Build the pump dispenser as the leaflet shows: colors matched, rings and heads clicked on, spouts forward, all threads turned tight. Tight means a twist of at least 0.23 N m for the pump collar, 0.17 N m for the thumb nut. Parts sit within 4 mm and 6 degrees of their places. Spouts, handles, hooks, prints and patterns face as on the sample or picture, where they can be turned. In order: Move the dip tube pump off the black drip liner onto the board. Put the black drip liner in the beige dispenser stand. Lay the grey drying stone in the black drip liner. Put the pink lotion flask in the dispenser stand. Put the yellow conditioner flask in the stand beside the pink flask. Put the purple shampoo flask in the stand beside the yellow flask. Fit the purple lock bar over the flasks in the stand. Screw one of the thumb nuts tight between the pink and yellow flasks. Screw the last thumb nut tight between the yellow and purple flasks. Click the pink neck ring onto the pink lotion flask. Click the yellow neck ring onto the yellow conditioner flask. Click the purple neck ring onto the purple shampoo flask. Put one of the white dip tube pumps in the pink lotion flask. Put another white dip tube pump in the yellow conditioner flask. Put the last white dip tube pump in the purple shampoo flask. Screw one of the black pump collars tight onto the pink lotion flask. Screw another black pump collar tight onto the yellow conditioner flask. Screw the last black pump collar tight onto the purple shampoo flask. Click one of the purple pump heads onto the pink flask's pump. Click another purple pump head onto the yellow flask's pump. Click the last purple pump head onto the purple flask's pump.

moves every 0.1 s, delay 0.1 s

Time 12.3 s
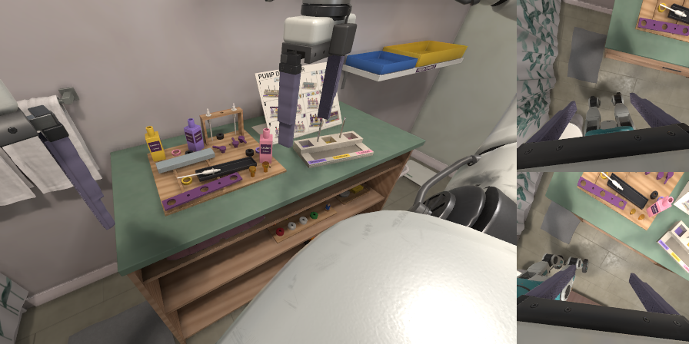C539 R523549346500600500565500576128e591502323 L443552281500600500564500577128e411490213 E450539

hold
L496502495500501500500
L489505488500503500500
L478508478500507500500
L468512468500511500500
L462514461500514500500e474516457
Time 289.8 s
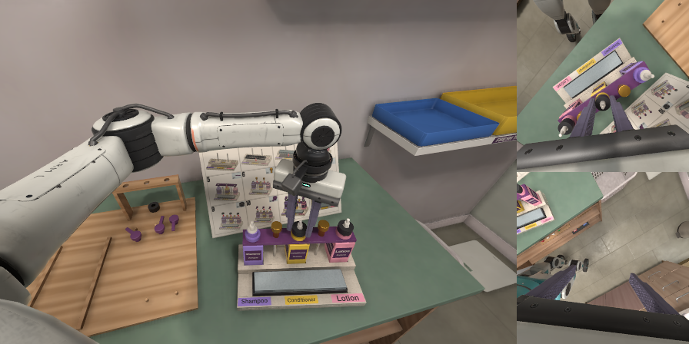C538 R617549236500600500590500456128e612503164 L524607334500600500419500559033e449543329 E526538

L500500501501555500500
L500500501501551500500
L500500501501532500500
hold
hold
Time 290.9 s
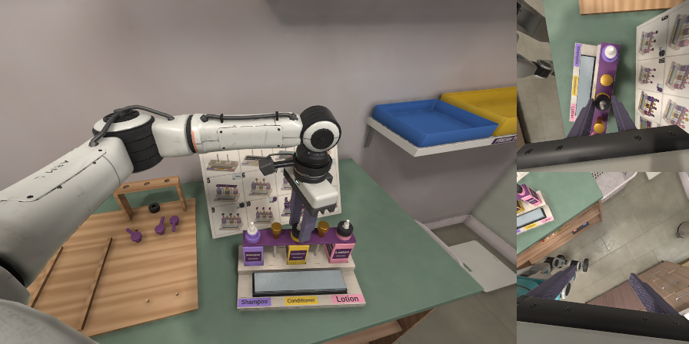C538 R617549236500600500590500456128e612503164 L524608334500600501444499583043e450544329 E526538

L500500499500445499500e500501500
L501500500501445499500
L500500500500445500500
L500500500500445500500
L500500500500445500500e500500500
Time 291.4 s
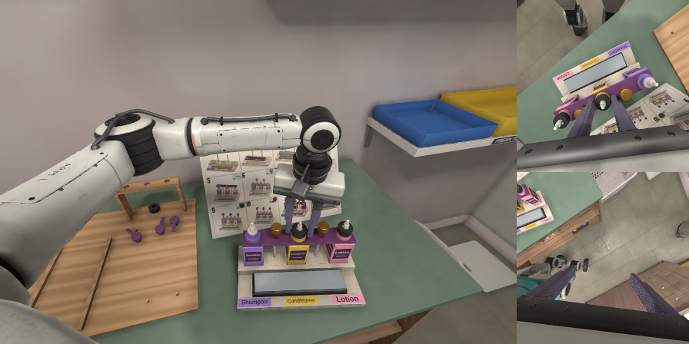C538 R617549236500600500590500456128e612503164 L524608334500600501400500495039e450546329 E526538

L500500499500445500500
L500500500500445500500
L500501500500445500500
L500500500500445499500
L500500500500445499500e499501500
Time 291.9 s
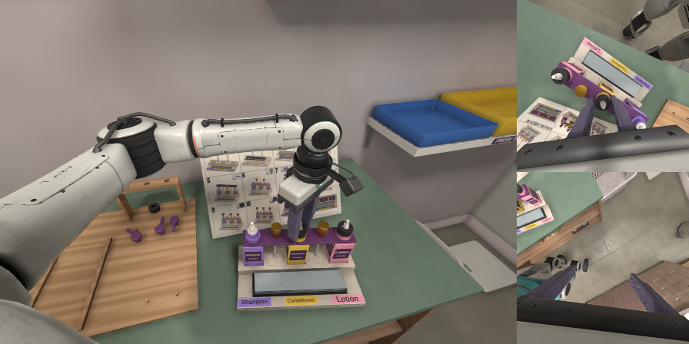C538 R617549236500600500590500456128e612503164 L524608334500600500453500412039e450547329 E526538

L499500500500445500500
L500500500500445500500
L500500500500445500500
L500500500500445500500
L500500500500445500500e501501500
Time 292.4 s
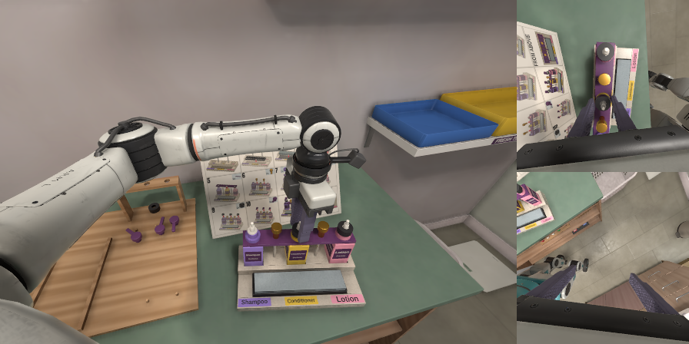C538 R617549236500600500590500456128e612503164 L524608334500600500551500414039e450549329 E526538

L500500500500445500500
L500500500500445499500
L500500500500445499500
L499500500500445500500
L500500500500445500500e501503499
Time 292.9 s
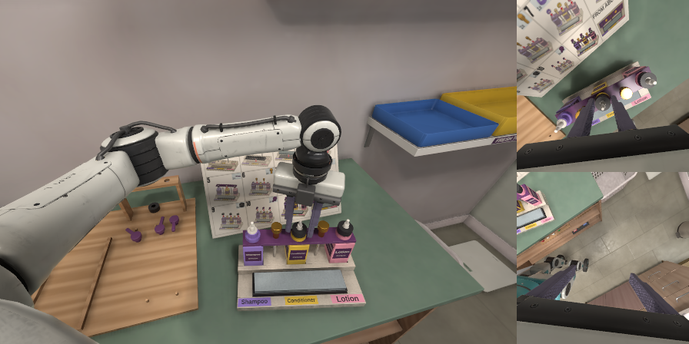C538 R617549236500600500590500456128e612503164 L524607334500600500599500490039e450551328 E526538

L501500500500445500500
L500500500500445500500
L500501500500445499500
L500500500501445499500e500502500
L500500500500449500500
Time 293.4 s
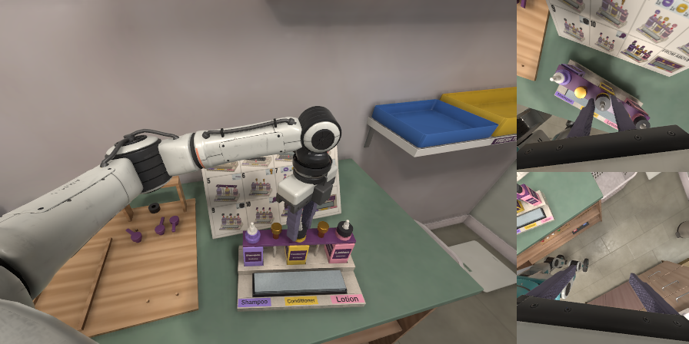C538 R617549236500600500590500456128e612503164 L524608334500600501551500586039e451553328 E526538

L500500500500468500500
L500500500
L500500500500498500500
hold
hold
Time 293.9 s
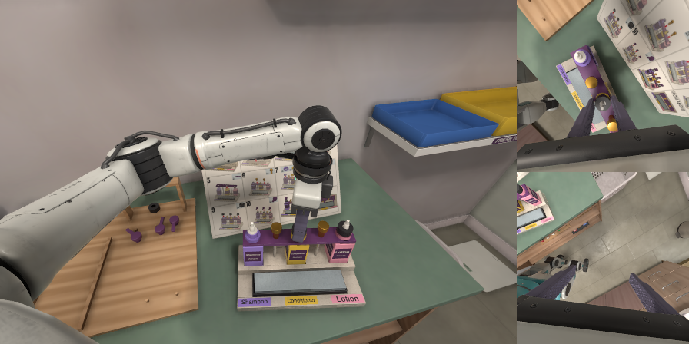C538 R617549236500600500590500456128e612503164 L524608334500600500524500597039e451554328 E526538

L500500500500501500479
hold
hold
hold
hold
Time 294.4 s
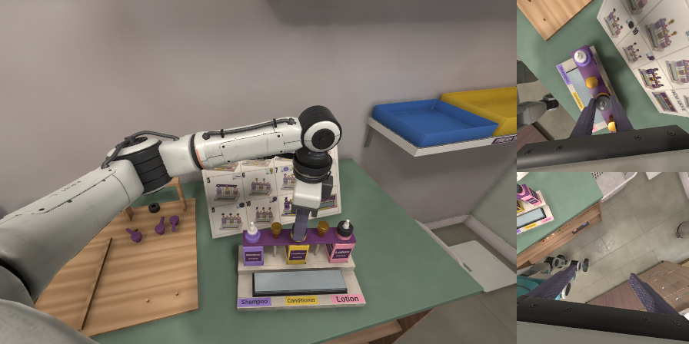C538 R617549236500600500590500456128e612503164 L524608334500600500525500597033e451554328 E526538

hold
L500500500500511500500
L500500500500525500500
L500500500500538500500
L500500500500547500500
L500500500500552500500
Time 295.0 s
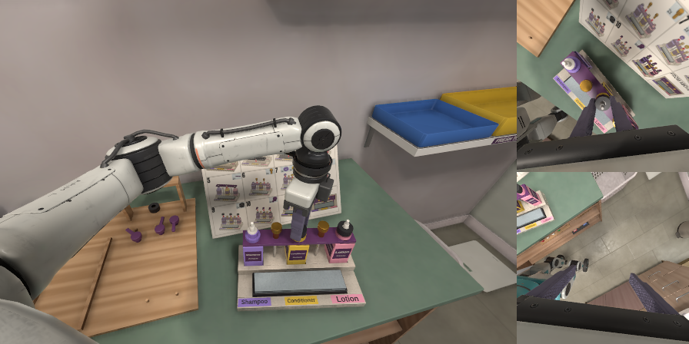C538 R617549236500600500590500456128e612503164 L524608334500600500563500578033e451553328 E526538

L500500500500551500500e499491502
L500500500500539501500
L500500500500525501500
L500500500500497500500
hold
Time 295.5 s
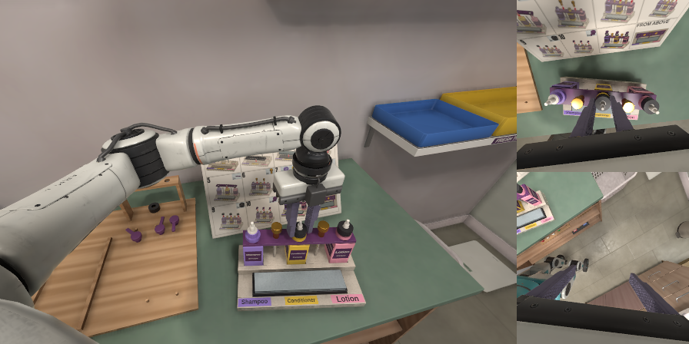C538 R617549236500600500590500456128e612503164 L524608334500600500596500527033e450551328 E526538

hold
hold
hold
L500500500500509500500
L500500500500520500500
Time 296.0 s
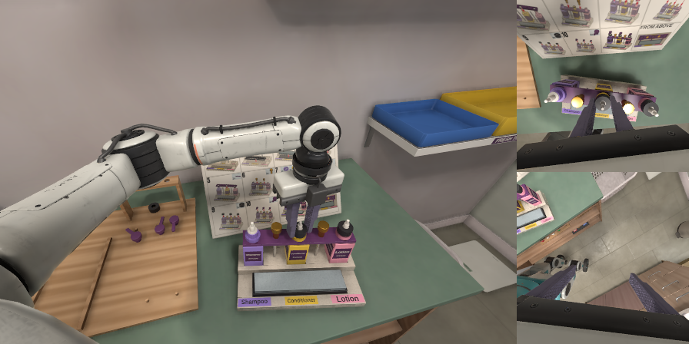C538 R617549236500600500590500456128e612503164 L524608334500600500596500527033e450551328 E526538

L500500500500523500500
L500500500500520500500
L500500500500516500500
L500500500500513500500
L500500499500509500500
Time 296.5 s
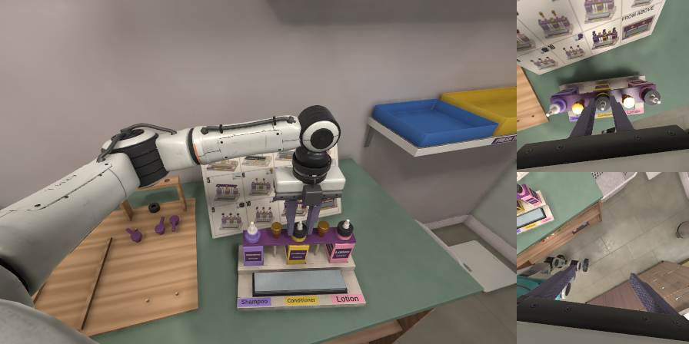C538 R617549236500600500590500456128e612503164 L524608334500600500600500501034e450551328 E526538

L500500499500506500500
hold
hold
hold
L500500499500504500515
hold
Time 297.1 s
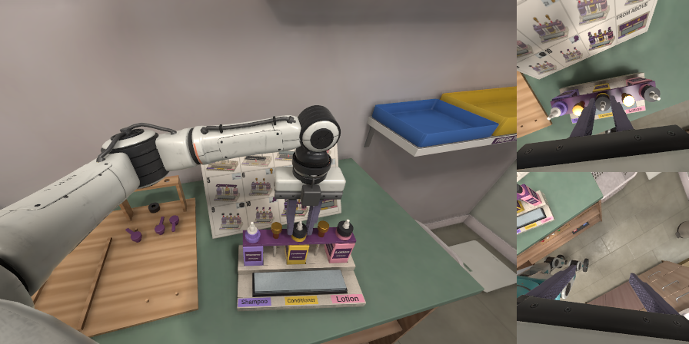C538 R617549236500600500590500456128e612503164 L524608334500600500600500498034e450551328 E526538

hold
hold
L500500500
hold
L500498501
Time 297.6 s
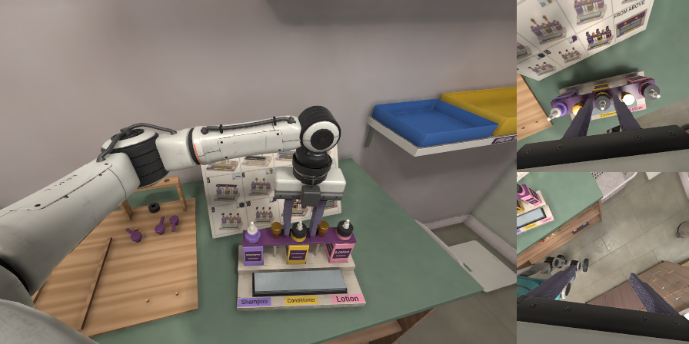C538 R617549236500600500590500456128e612503164 L524608334500600500600500495049e450551329 E526538

L500489501
L499479500
L497473497501499500500e499485502
L491472493e493477503
L477476485502498501500e479477503
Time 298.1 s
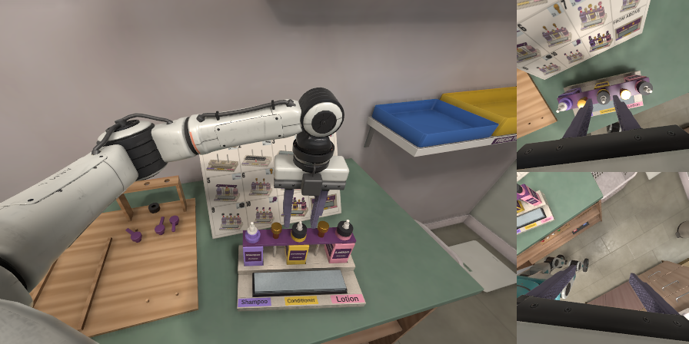C538 R617549236500600500590500456128e612503164 L523597333500600501600500496049e449544329 E526538

Re500501500 L463485478503498501500e466479501
L451496477504497501500e454484499
L443506481505497502500e448493495
L440515491505496502500
L441520501505496502500
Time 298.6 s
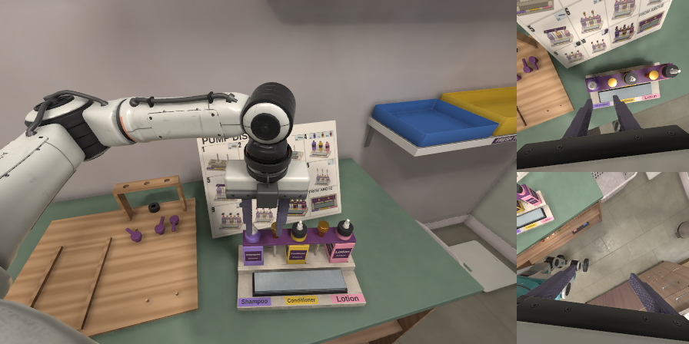C538 R617549236500600500590500456128e612503164 L493597324498599512600502502049e424538327 E526538

L443524511506496502500
L446525519507496502500
L447525525506496502500
L448525528506496502500
L448525527507496501500
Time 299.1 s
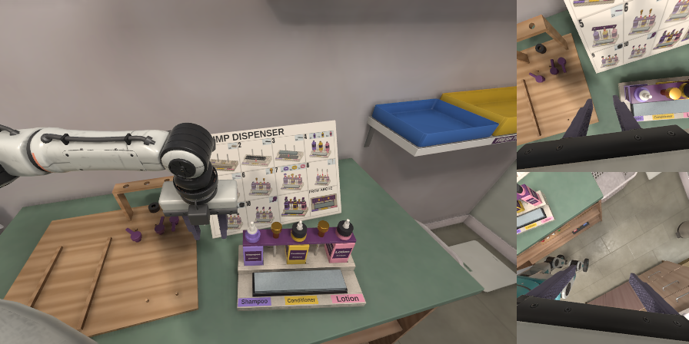C538 R617549236500600500590500456128e612503164 L464610335495597523599503510049e396542313 E526538

L447524525507496501500
L447523524508495501500
L447523525508495501500
L448523527507496501500
L449521531507496501500
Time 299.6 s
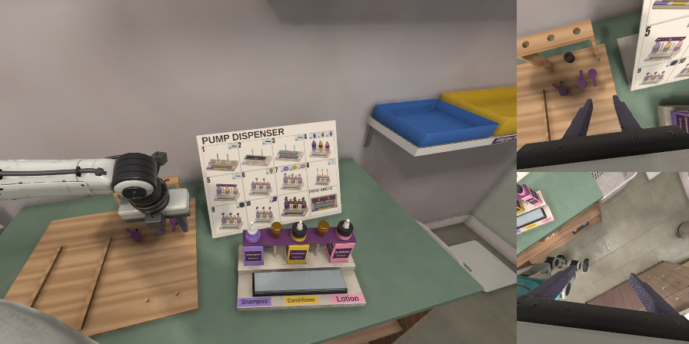C538 R617549236500600500590500456128e612503164 L436623350491593535598503518049e378540294 E526538

L453518537507496500500
L457514543507497500500
L461510546506497500500
L467506545505497500500
L477504537504498500500
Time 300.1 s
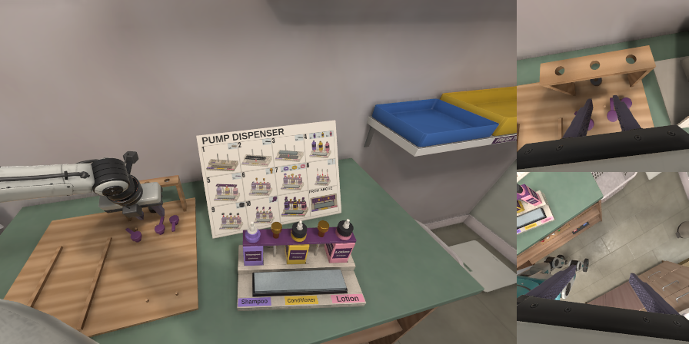C538 R617549236500600500590500456128e612503164 L416629371489589543597500524049e376539291 E526538

L486504526
L494502514
L499500505501500500500
hold
hold
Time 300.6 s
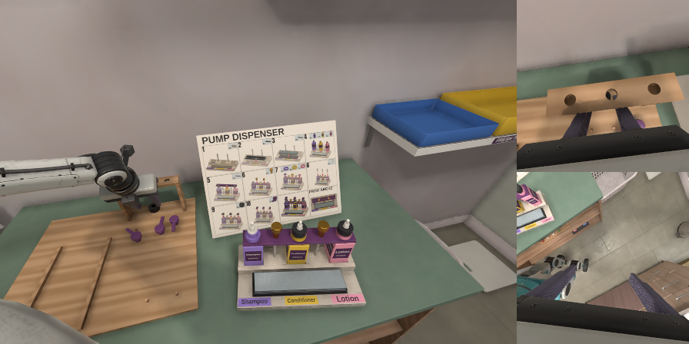C538 R617549236500600500590500456128e612503164 L412630378489588545597500524049e377541293 E526538

hold
hold
L500505503
L500510506
L500514509
L500515510
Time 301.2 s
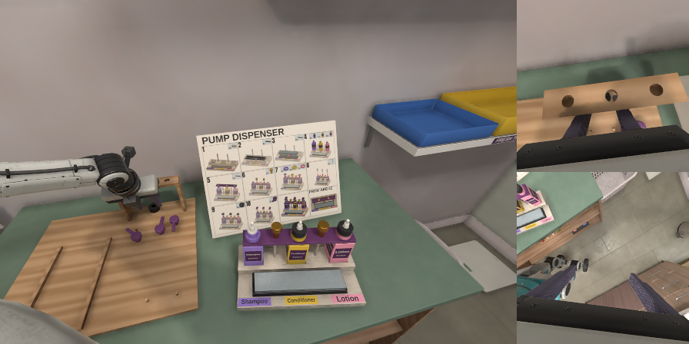C538 R617549236500600500590500456128e612503164 L412633380489588545597500524049e379542295 E526538

L500513509
L500510506
L500505503
L500502501
hold
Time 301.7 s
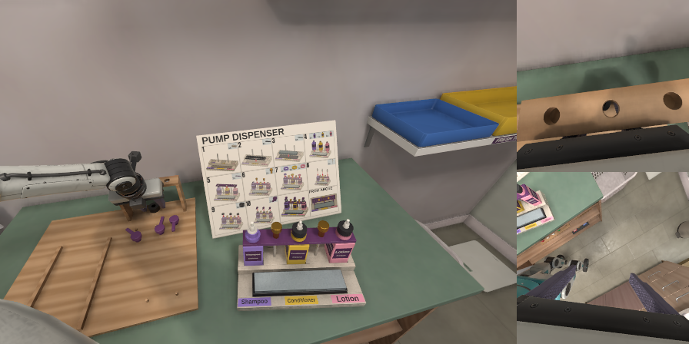C538 R617549236500600500590500456128e612503164 L412639383489588545597500524049e381544298 E526538

hold
L500500500500501501470
hold
L500500500500500500500
hold
hold
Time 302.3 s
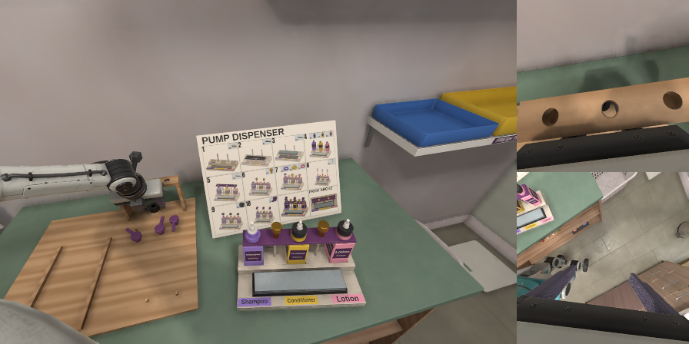C538 R617549236500600500590500456128e612503164 L412639383489588546597500524036e381544298 E526538

hold
hold
hold
L501492499
L502485495
L508485485
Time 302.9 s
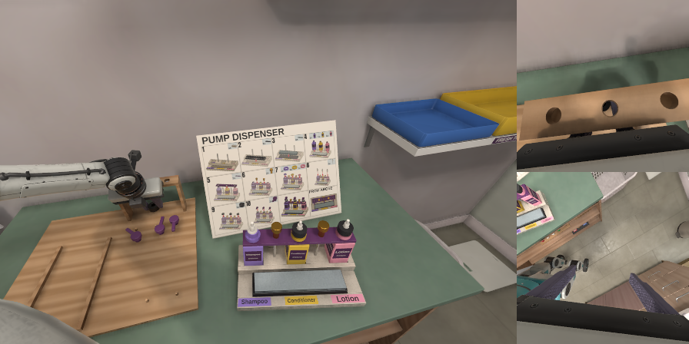C538 R617549236500600500590500456128e612503164 L412635382489588546597500524033e380543297 E526538

L516487474
L526484464
L533477459
L538470462
L540464469
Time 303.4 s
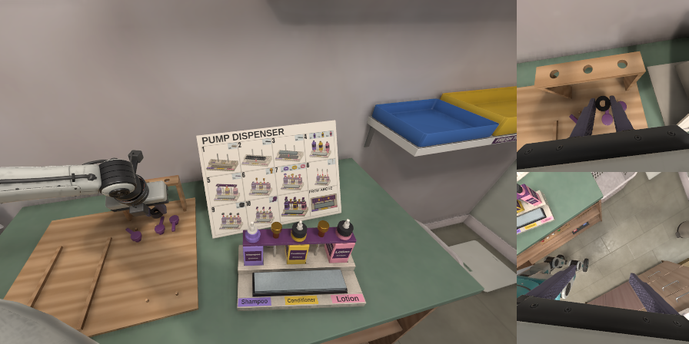C537 R617549236500600500590500456128e612503164 L426624364489588546597500524033e377540292 E526538

L542460477
L543458483499501500500e513501521
L545457488e519499529
L546457491
L546458491
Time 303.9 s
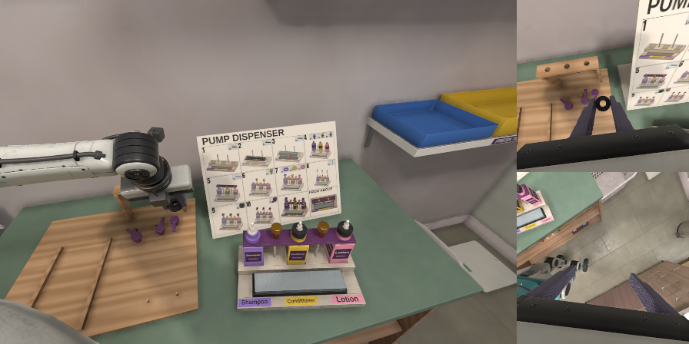C538 R617549236500600500590500456128e612503164 L450602355489588546597500523033e385540303 E526538

L548460488
L550464484
Re500501500 L552470481500501500500e550489535
L554482479e553479530
L555495477e556469524
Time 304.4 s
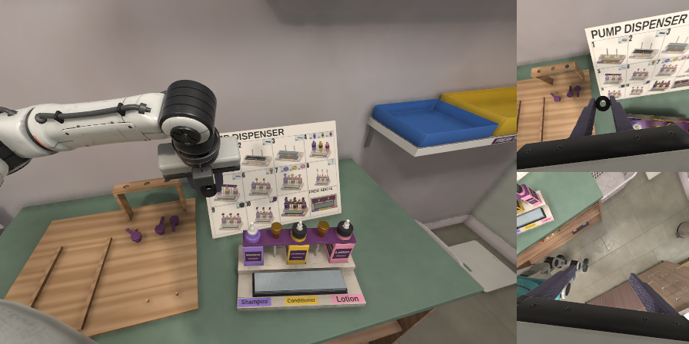C538 R617549236500600500590500456128e612503164 L480584344489588546597501522033e411535323 E526538

L551511475e554470517
L542523475e545484512
L527526481e533499507
L515523488
L507514495
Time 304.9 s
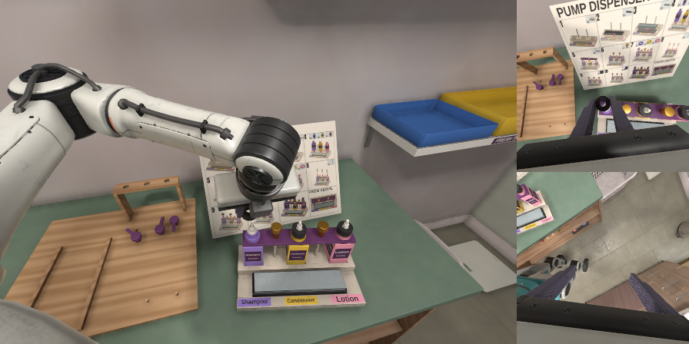C538 R617549236500600500590500456128e612503164 L496594335489588546597501522033e433528329 E526538

L502504498
hold
hold
hold
L500502500
L499503500
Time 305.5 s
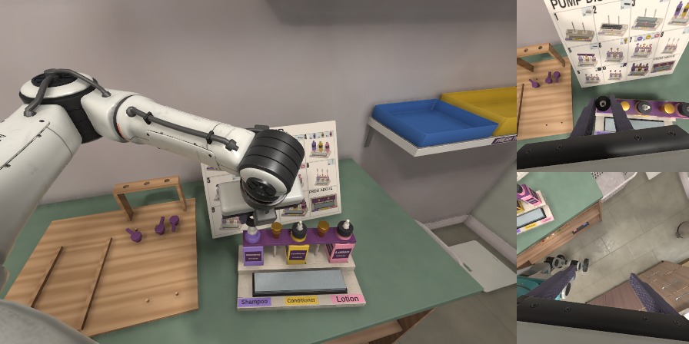C538 R617549236500600500590500456128e612503164 L497595334489588546598501522033e433529329 E526538

L499504500
L500505500500500499500
L500506500
L500506500
L500505500
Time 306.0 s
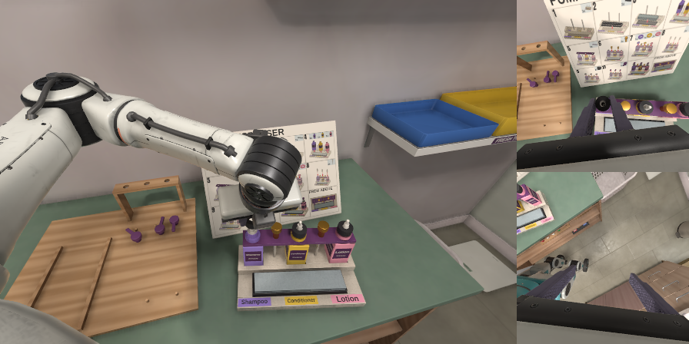C538 R617549236500600500590500456128e612503164 L496598334490588546598500522033e433531329 E526538

L500505500
L500505500
L500505500
L500505500
L500505500
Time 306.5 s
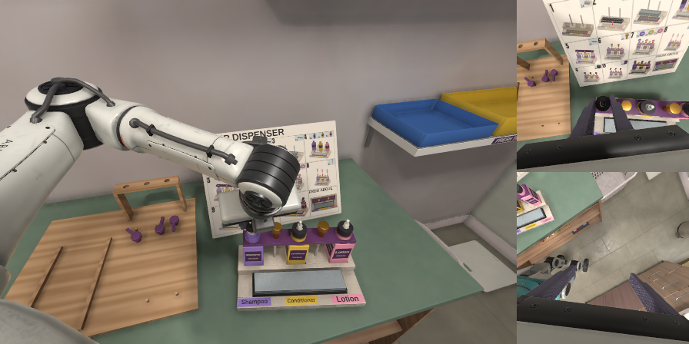C538 R617549236500600500590500456128e612503164 L496601334490588546598500522033e433532329 E526538

L500505500
L500505500
L500505500
L500505500
L500505500
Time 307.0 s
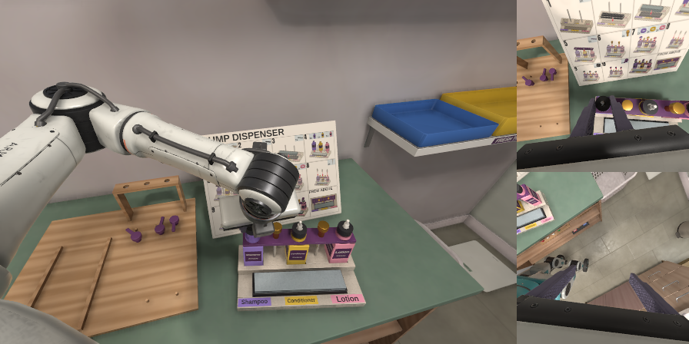C538 R617549236500600500590500456128e612503164 L496603334490588546598500522033e433534329 E526538

L500505500
hold
L500501500
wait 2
L500500500500500500510
L500500500500500500509
hold
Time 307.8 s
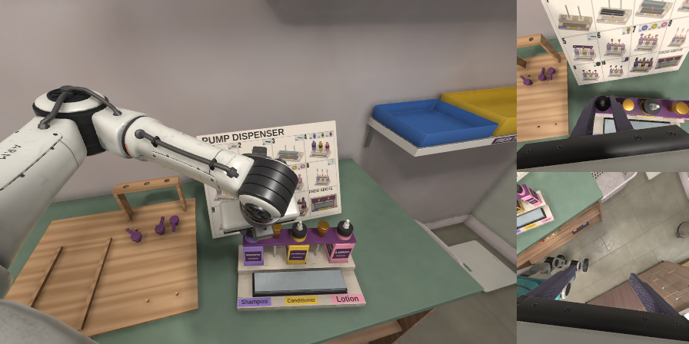C538 R617549236500600500590500456128e612503164 L496605334490588546598500522033e433535329 E526538

hold
hold
hold
L500499500498497498500
L500498499495491494500
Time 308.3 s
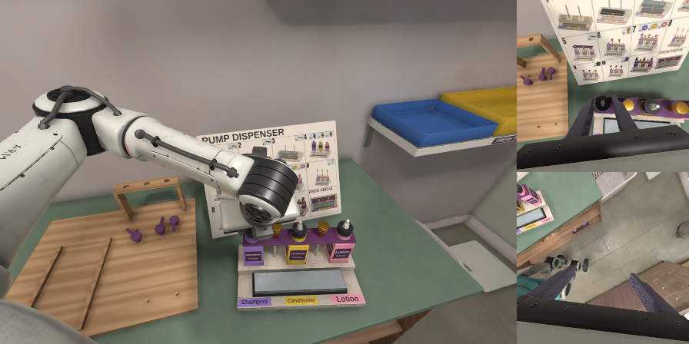C538 R617549236500600500590500456128e612503164 L496605334490589544597499524042e433535329 E526538

L500498499490481490500
L500500499485471486500e481504497
L500502499482465485500
L500503499481463487500
L500504499483467490500
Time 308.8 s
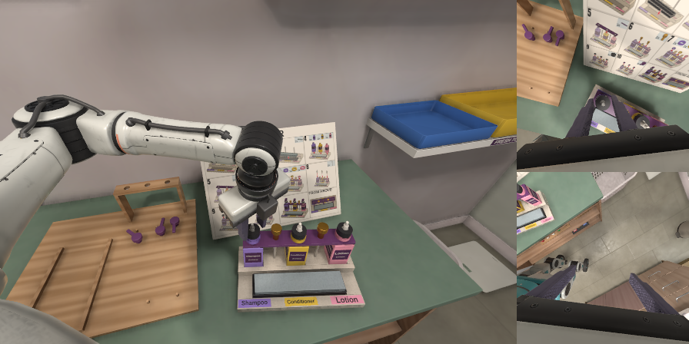C538 R617551236500600500590500456128e612504164 L496606334496599514569493572042e424539327 E526538

L501504499487475494500
L501503498492485497500
L501501499497494499500
L500500500
hold
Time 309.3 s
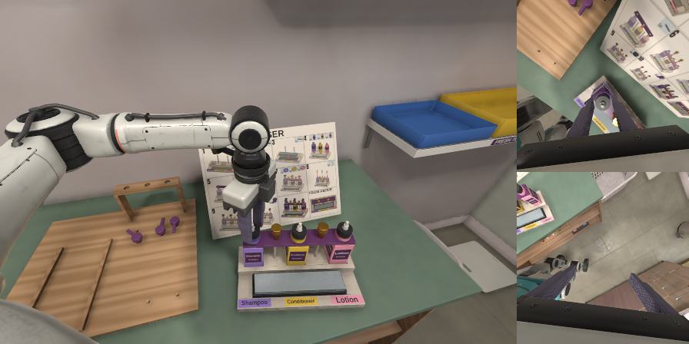C538 R617550236500600500590500456128e612504164 L497607333500600500549500587042e422541327 E526538

hold
L500500500500500500476
hold
hold
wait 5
L499500500500512500500
